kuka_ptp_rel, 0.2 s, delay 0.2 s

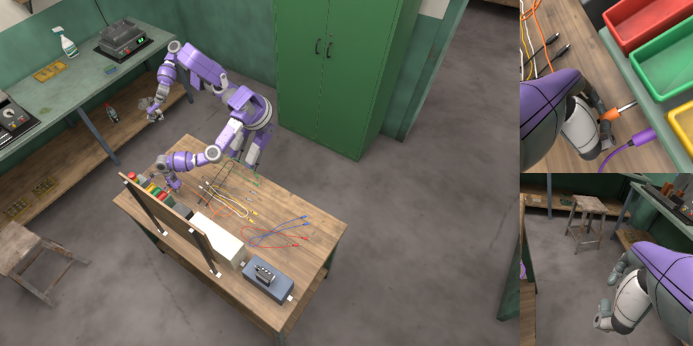R joints 46 102 -40 133 46 -45 90, 421 -351 943, 10 22 -97, 91 -42 0, 13, tips 17 27 106, 17 67 108, 7 44 75, -10 40 66. L joints 94 17 -68 60 54 -99 144, 619 118 852, 17 -39 -90, 23 -88 42, 0, tips 17 -37 105, 18 -58 107, 6 -45 63, -10 -42 56. Torso joints 425. Base. Camera 797 1336 2427, -33 -49 -81, -76 64 -8

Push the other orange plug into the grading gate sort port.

R: GRIP(13.3)
L: PTP_REL {A1 0.02, A2 -0.01, A3 0.04, A4 -0.15, A5 -0.03, A6 0.05, A7 -0.13}
